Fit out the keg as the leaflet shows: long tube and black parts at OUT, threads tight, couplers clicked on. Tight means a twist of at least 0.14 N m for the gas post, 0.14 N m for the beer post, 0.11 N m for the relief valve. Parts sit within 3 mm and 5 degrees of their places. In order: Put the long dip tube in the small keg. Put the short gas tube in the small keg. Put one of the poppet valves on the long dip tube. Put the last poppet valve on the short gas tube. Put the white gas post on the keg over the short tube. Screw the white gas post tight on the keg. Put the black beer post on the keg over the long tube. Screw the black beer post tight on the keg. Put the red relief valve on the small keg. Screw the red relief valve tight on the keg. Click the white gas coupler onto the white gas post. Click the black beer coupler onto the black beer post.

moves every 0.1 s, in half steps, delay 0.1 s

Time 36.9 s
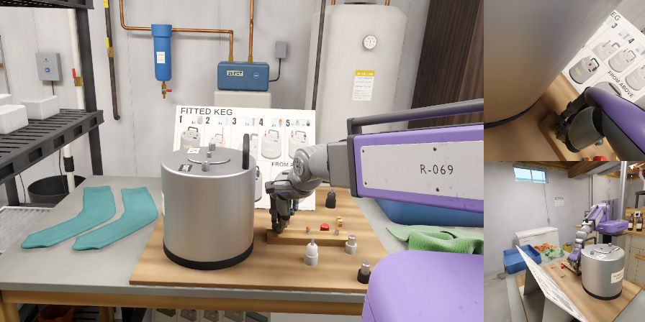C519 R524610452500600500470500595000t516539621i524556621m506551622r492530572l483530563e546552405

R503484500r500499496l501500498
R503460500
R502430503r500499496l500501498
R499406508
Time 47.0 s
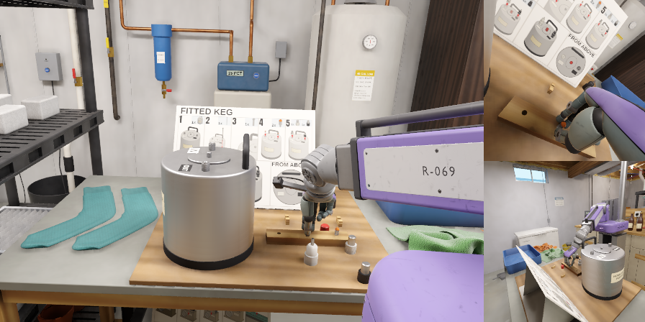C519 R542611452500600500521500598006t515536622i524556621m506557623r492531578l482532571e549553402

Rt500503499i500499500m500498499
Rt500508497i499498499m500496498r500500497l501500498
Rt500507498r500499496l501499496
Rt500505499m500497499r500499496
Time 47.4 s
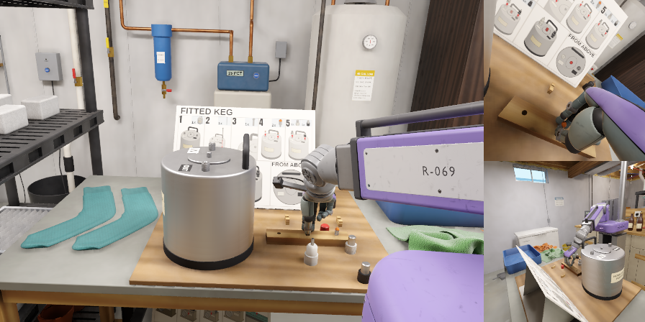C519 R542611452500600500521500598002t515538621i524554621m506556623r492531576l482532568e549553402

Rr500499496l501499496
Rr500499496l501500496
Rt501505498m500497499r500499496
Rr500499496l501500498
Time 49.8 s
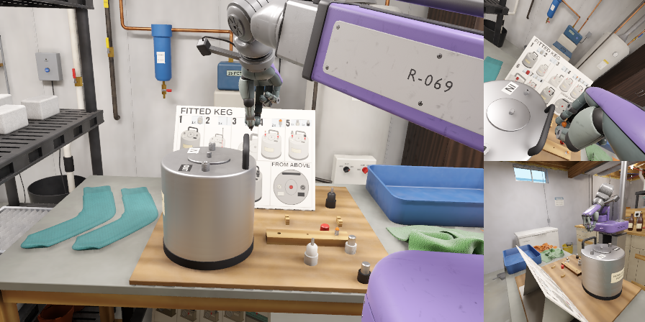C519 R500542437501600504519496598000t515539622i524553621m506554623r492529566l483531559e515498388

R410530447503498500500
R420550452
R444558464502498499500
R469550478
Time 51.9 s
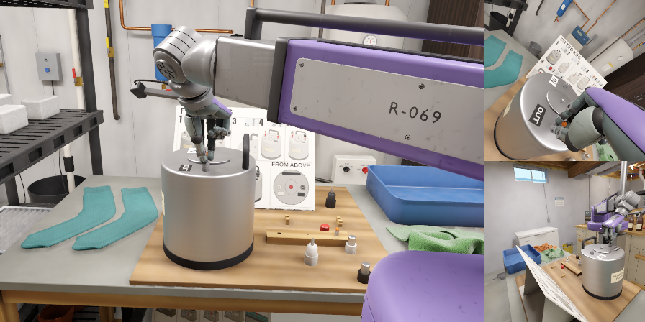C519 R482558426509600503517496598000t516539622i524553621m506554623r492529566l483531559e496511381

Rt500506498i499499500m500497499r500501499l500500501
Rt500499499i500504501m501503499r500500503l500501504
Rt500492500i501511502m501510500r500501506l500500507
Rt500489500i501511502m500512500r500500507l500501506
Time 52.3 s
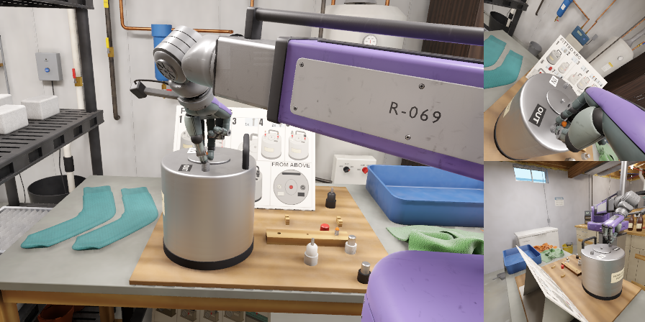C519 R482558426509600503517496598007t515537621i524559622m506559623r492529570l482531562e496511381

Rt500490501i499509501r500500506
R502494499t500495500i499504500m500504500r499501503l500501502
R502474499r499502504l500501505
R506452501500502500500
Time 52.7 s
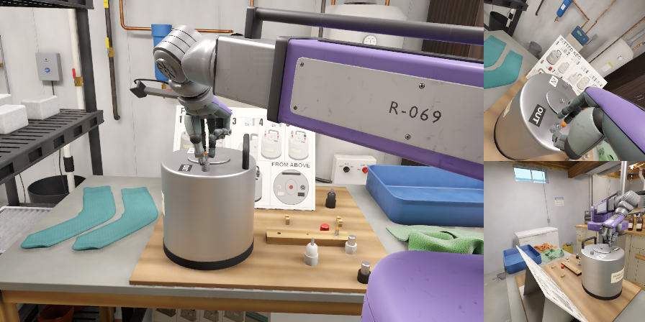C519 R482556426509600503517496598024t515528622i524567623m506567623r491530576l482532567e496509381

R528432512500506503500
R554426523500510503500
R585442535500514503500l500500501
R601470540500516503500
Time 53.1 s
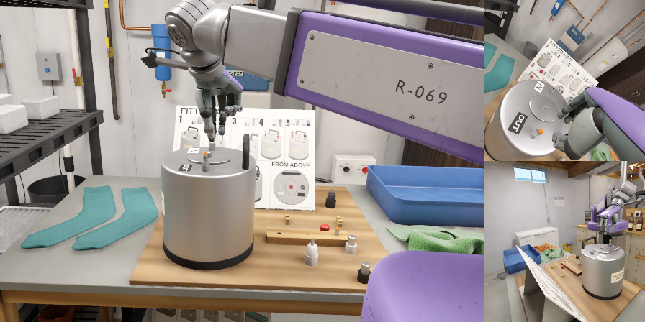C519 R490543430508600502523496597024t515528622i524567623m506567623r491531579l482532570e503499385

R612500542500518503500
R611522541500520503500
R609544537500520503500
R603558534501522504500
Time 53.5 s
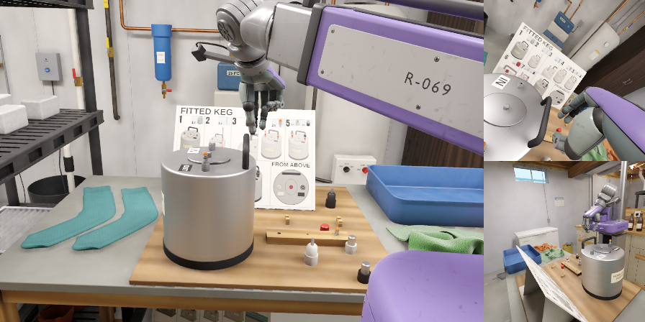C519 R512547438505600500535498594025t515528622i524567623m506567623r491531579l482532570e519501392

R601568530501522504500
R594572528501522504500
R590580526501520502500
R586584524501518502500
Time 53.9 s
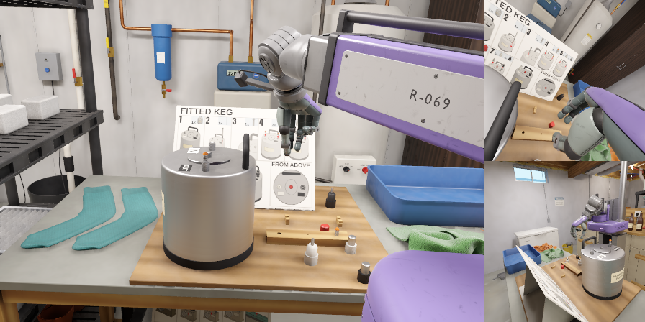C519 R530561444502600500548500587025t515528622i524567623m506567623r491531579l482532570e533513397

R582588522501518502500
R579590520502516503500
R575594518501512502500
R572598517
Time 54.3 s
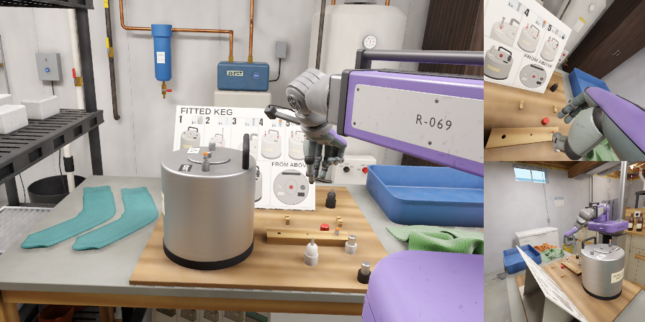C519 R546579449500600500557500582025t515528622i524567623m506567623r491531579l482532570e544527401

R568602515
R561600513
R546586509
R529568506
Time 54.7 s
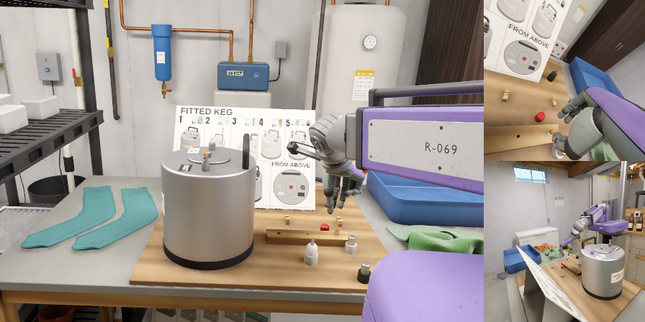C519 R558599451500600500558500581025t515528622i524567623m506567623r491531579l482532570e553543404

R516538501
hold
hold
hold
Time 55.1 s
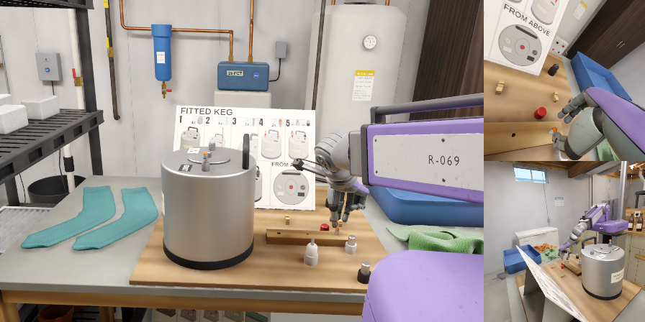C519 R559604452500600500558500581025t515528622i524567623m506567623r491531579l482532570e554547404

hold
R500512500t500501500i500498500m500498500
R500526500501502502500t500502500i500499500r500500499
R502534499t501510497i499495499m500495498r500499497l501500499
R503532498t500501500i500499500m500499500r500500499l500500501
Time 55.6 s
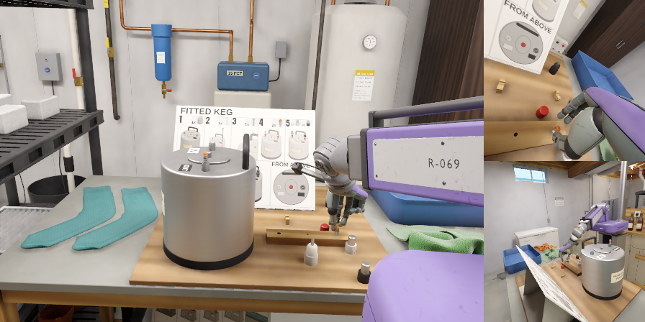C519 R559608452499600500559500581019t516531621i523565623m506565622r491531578l482532570e554550404

R502520499t500505499i500497499m500497499r500500498l501500500
Rt499496502i500502501m500501501r500500501l500500501
Rr500499500
Rm500502501r500499500
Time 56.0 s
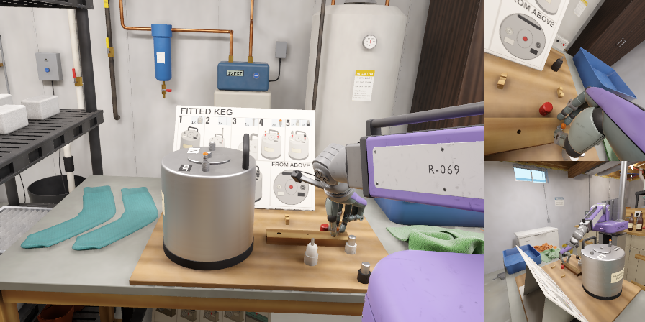C519 R559611452499600500559500581019t515531622i523565623m506564623r491531579l482532570e554553404

Rt500499500r500500499
Rt500504500i500495499m500497500
Rt500506500i500493499m500495500
Rm500495500
Rt500504500m500495500
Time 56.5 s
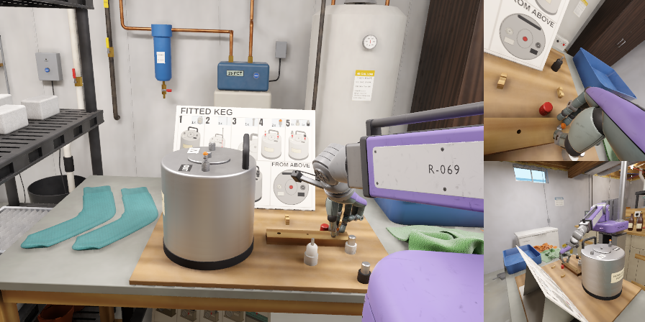C519 R559611452499600500559500581011t515534622i523560622m506561623r491531578l482532570e554553404

Rt500504500i500497499m500495500
Rt500504500i500496499m500495500
Rt499500500
Rt500499500i500502501m500500499
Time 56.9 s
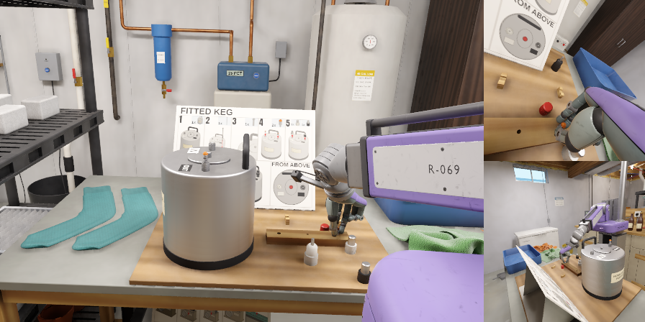C519 R559611452499600500559500581004t515537623i523556621m506557624r491531578l482532570e554553404

Ri500501500
Ri500497499
Ri500498500
Ri500503501
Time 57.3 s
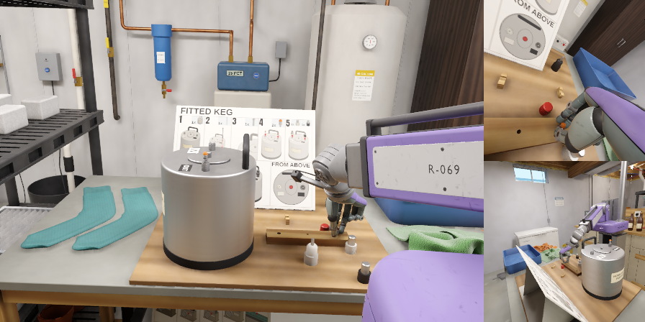C519 R559611452499600500559500581005t515536623i523555621m506557623r491531578l482532570e554553404

Ri500503501
Ri500499499
Ri500496499
Ri500498499
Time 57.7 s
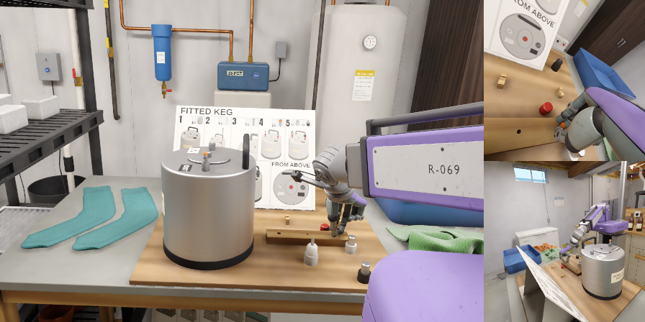C519 R559611452499600500559500581006t515536623i523556621m506557623r491531578l482532570e554553404

Ri500504501
Ri500502500
Ri500504501
hold
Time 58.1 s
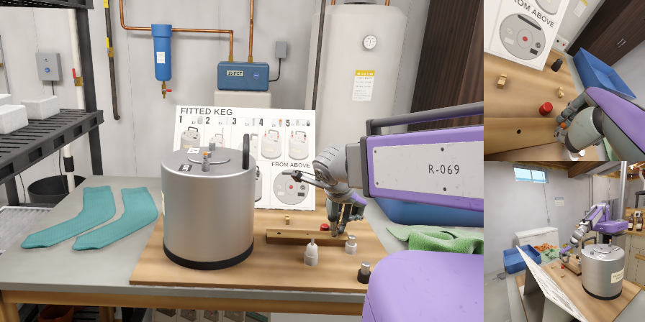C519 R559611452499600500559500581007t515536623i523558622m506557623r491531578l482532570e554553404

hold
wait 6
Rt500505499i500503501m500499500
Rt501509497i500501500m500497499r500499497l501500499
Rt501510496i500499500m499496498r500499496l502499496
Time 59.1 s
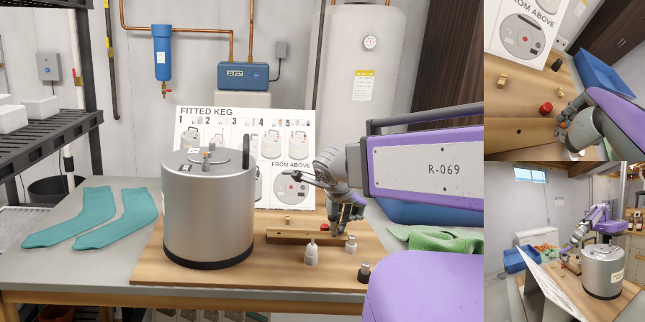C519 R559611452499600500559500581007t515538622i523561623m506557623r491531578l482532570e554553404

Rt500506498r500499496
Rm500495498r500499496l502499496
Rm500495498r500499496l501499496
Rt499506498i500499500m500494498r500499496l501499496
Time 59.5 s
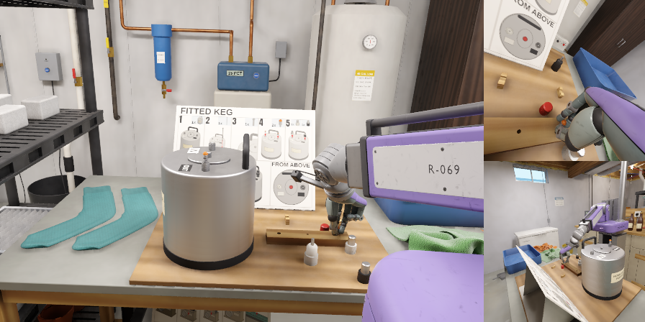C519 R559611452499600500559500581003t516540621i523560622m506557623r491530574l483531565e554553404

Rr500499496l501500497
Ri500499500r500499496l501500498
Rr500499496l500501498
hold
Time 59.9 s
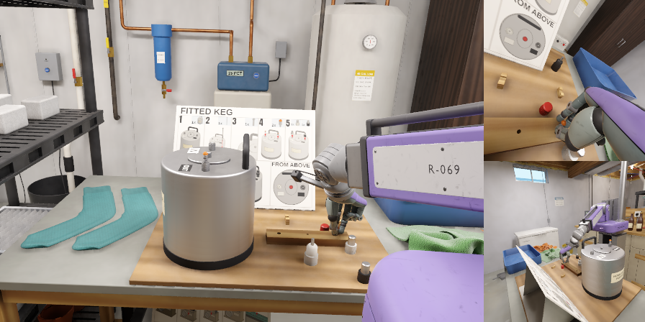C519 R559611452499600500559500581003t516540622i524559622m506556623r492528568l483531559e554553404

Rt498506498r500500496l500501499
hold
hold
R500474500
R497448502t498505498r500501498
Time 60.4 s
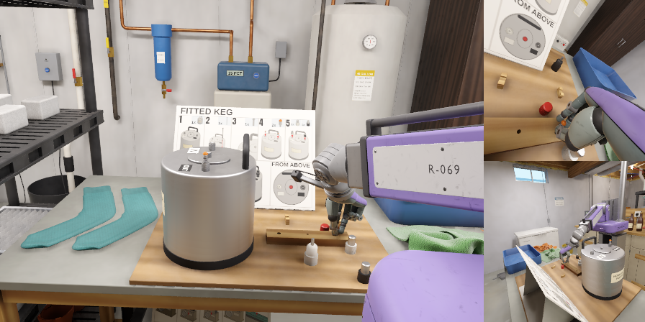C519 R559609452499600500559500581003t516540622i524559622m506556623r492528567l483531558e554552404

R482418506t498503499m500496498l501500501
R465402510t500503499i499497499m500499500r500501499l501500502
R451394514500498500500t501504499
R446396514502496499500t501505499i499496499m500499500
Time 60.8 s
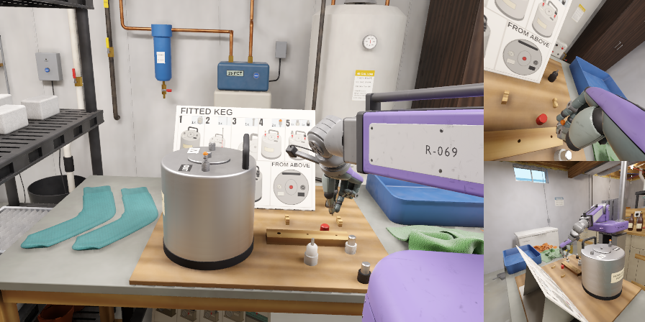C519 R553592454500600500558500581000t514541621i524560622m506553622r492529567l483531559e549537406

R440398516502494499500t501505498
R437400516502494499500r500500498
R430402516500494500500r500500497l501500500
R427406516502492499500t501504499
